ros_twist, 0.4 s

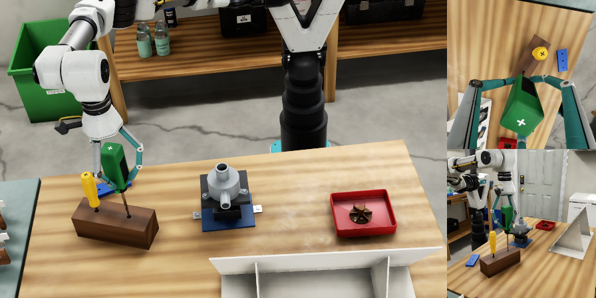R 647 -504 204, 4 0 -100, -95 33 -3, 38, tips 0 -21 198, 23 14 198, -25 15 198. Camera 1637 -219 1198, -73 -3 -68, 4 100 -8

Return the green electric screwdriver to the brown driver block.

twist: {linear: {x: -0.002, y: -0.001, z: -0.068}, angular: {x: 0.01, y: 0.00, z: -0.02}}
gripper: {position: 0.023}
thumb: {thumb_x: 0.000, thumb_y: 0.000, thumb_z: 0.000}
index: {index_x: 0.000, index_y: 0.000, index_z: 0.000}
middle: {middle_x: 0.000, middle_y: 0.000, middle_z: 0.000}
